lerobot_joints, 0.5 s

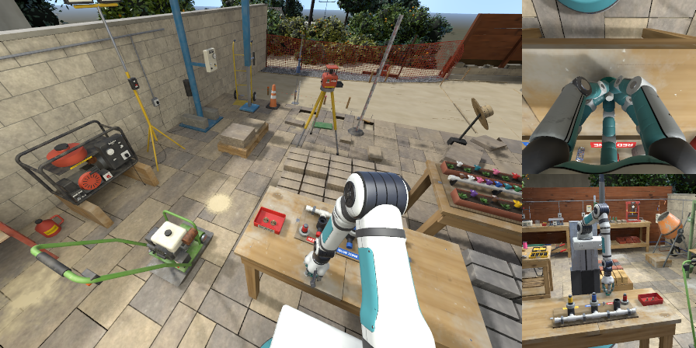R joints -18 56 119 3 5 -20, 432 127 12, 0 0 -100, 81 58 0, 7, tips 0 -11 146, 11 -4 145, 7 10 146, -7 10 146, -11 -4 146. Torso joints 893. Base. Camera 19 220 981, 67 28 -69, 39 -92 0
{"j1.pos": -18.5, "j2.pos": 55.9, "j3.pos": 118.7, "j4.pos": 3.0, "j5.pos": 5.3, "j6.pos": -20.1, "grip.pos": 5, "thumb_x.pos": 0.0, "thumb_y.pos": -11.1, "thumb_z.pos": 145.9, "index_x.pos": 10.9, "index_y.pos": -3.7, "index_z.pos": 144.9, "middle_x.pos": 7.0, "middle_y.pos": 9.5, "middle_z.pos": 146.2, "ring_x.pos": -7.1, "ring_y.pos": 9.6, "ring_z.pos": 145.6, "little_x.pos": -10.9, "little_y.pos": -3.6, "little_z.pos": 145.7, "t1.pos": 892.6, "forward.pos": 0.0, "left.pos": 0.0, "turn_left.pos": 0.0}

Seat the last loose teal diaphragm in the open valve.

{"j1.pos": -18.4, "j2.pos": 53.9, "j3.pos": 119.4, "j4.pos": 2.4, "j5.pos": 6.6, "j6.pos": -19.7, "grip.pos": 0, "thumb_x.pos": 0.0, "thumb_y.pos": -2.1, "thumb_z.pos": 140.9, "index_x.pos": -0.2, "index_y.pos": 0.5, "index_z.pos": 138.3, "middle_x.pos": -2.0, "middle_y.pos": -2.4, "middle_z.pos": 137.2, "ring_x.pos": 0.8, "ring_y.pos": -1.4, "ring_z.pos": 137.6, "little_x.pos": 1.6, "little_y.pos": 0.5, "little_z.pos": 138.2, "t1.pos": 892.7, "forward.pos": -0.1, "left.pos": 0.0, "turn_left.pos": 0.0}
